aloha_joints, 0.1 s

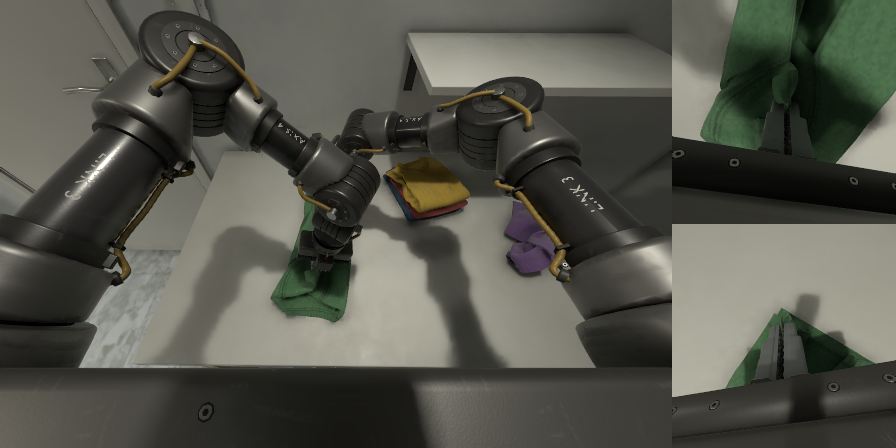R joints 91 1 -116 72 -36 -7 -62, 659 66 37, 40 39 -83, 70 -71 0, 3. L joints 102 -10 -119 111 -69 7 26, 381 47 31, 0 24 -97, -1 -97 -24, 3. Torso joints 668. Base. Head 0 54. Camera 123 0 574, 58 0 -81, 0 -100 0
[1.785, -0.173, -2.083, 1.934, -1.206, 0.124, 0.460, 0.03, 1.588, 0.014, -2.023, 1.253, -0.623, -0.130, -1.077, 0.03, 0.668, 0.000, 0.000, 0.000, 0.000, 0.951]

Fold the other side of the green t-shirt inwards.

[1.780, -0.179, -2.084, 1.934, -1.206, 0.121, 0.466, 0.01, 1.584, 0.050, -2.030, 1.284, -0.609, -0.140, -1.089, 0.00, 0.668, 0.000, 0.000, 0.000, -0.001, 0.949]
